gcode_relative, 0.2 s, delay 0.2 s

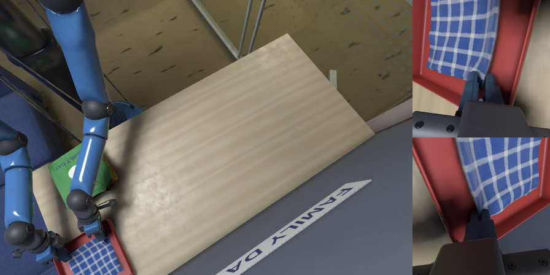R 591 -300 28, 53 -4 -85, 85 -1 53, 4. L 592 -156 30, 51 -28 -81, -84 0 -54, 13. Base. Camera 721 253 993, -25 15 -96, 53 85 0

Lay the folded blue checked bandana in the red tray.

T1 G91 G1 X2.1 Y-0.3 Z1.3 A0.0 B0.0 C0.0 S18.1
T2 G91 G1 X1.2 Y-0.1 Z0.8 A0.0 B0.0 C0.0 S18.3
